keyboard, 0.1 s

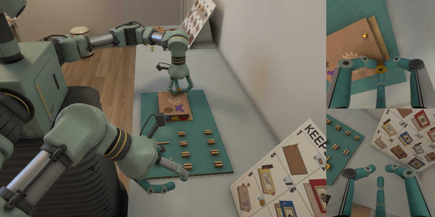R 17 443 316, 70 71 5, 7 1 -100, 27, tips 0 -22 146, 18 10 146, -19 11 146. L 58 589 873, 3 100 -1, -21 1 98, 19, tips 0 18 131, 15 -8 131, -15 -8 131. Base. Camera 626, -1 62 79, 100 2 0

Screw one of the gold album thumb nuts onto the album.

L> r1 e12 x15
